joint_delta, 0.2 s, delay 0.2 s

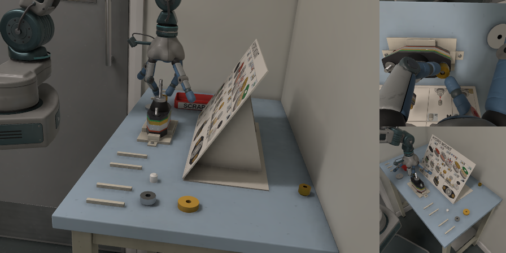R joints -74 94 20 102 0 58 -42, 468 28 106, 0 0 -100, 93 38 0, 17, tips 0 -18 157, 124 0 138, 0 18 157, -124 0 138. Torso joints 594. Base. Camera 187 -1010 430, 31 88 -37, 95 -31 7

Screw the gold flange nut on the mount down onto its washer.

R498502503498499499342491t500505499i500500500m500492498r501500500 T498 B500500500
